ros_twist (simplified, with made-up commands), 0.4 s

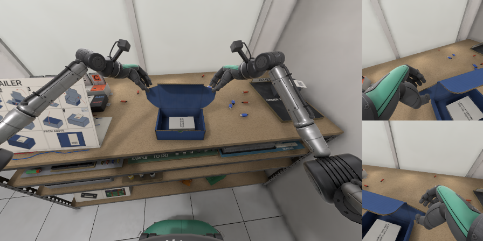R 614 -139 1018, 3 54 -84, 100 -4 1, 30, tips 15 25 124, 21 69 125, 4 69 125, -13 70 122, -28 72 109. L 613 144 1021, 2 -53 -85, -100 -1 -1, 30, tips 15 -24 124, 21 -69 125, 4 -69 125, -12 -70 122, -28 -72 110. Base. Head 0 42. Camera 122 1 1333, 68 0 -73, 0 -100 0

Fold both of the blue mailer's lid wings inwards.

right_twist: {linear: {x: 0.002, y: 0.049, z: -0.038}, angular: {x: 0.00, y: 0.00, z: 0.00}}
right_gripper: {position: 0.030}
right_thumb: {thumb_x: 0.000, thumb_y: 0.000, thumb_z: 0.000}
right_index: {index_x: 0.000, index_y: 0.000, index_z: 0.000}
right_middle: {middle_x: 0.000, middle_y: 0.000, middle_z: 0.000}
right_ring: {ring_x: 0.000, ring_y: 0.000, ring_z: 0.000}
right_little: {little_x: 0.000, little_y: 0.000, little_z: 0.000}
left_twist: {linear: {x: 0.002, y: -0.047, z: -0.039}, angular: {x: 0.00, y: 0.00, z: 0.00}}
left_gripper: {position: 0.030}
left_thumb: {thumb_x: 0.000, thumb_y: 0.000, thumb_z: 0.000}
left_index: {index_x: 0.000, index_y: 0.000, index_z: 0.000}
left_middle: {middle_x: 0.000, middle_y: 0.000, middle_z: 0.000}
left_ring: {ring_x: 0.000, ring_y: 0.000, ring_z: 0.000}
left_little: {little_x: 0.000, little_y: 0.000, little_z: 0.000}
cmd_vel: {linear: {x: 0.000, y: 0.000}, angular: {z: 0.000}}
head: {pan: 0.00, tilt: 0.00}
